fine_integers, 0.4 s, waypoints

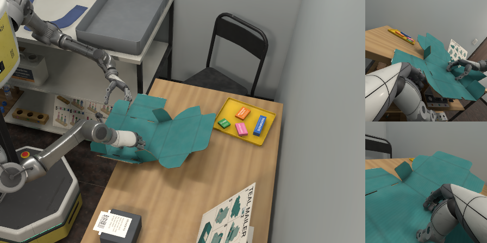R 618 -10 782, -4 34 -94, 95 29 6, 55, tips 13 15 134, 25 86 136, 6 87 135, -11 87 132. L 466 234 765, -1 -92 -40, -100 1 0, 66, tips 12 -10 134, 25 -92 135, 7 -92 135, -12 -93 131. Base. Camera 1024 -1111 2137, -12 69 -72, 97 22 5
61802,-956,78227,-17024,-23256,-3686,5512,1276,1517,13408,2455,8633,13554,639,8665,13550,-1129,8678,13153,46646,23350,76460,14898,-15117,9807,6599,1191,-995,13410,2502,-9235,13506,671,-9192,13499,-1151,-9294,13133,0,0,0

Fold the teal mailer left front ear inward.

61674,-1027,77197,-16975,-23228,-3779,5501,1269,1571,13403,2460,8624,13551,642,8602,13550,-1178,8843,13212,46801,19434,80772,15585,-16407,8895,6598,1144,-921,13410,2489,-9133,13605,670,-9204,13502,-1162,-9236,13151,-7,12,-2
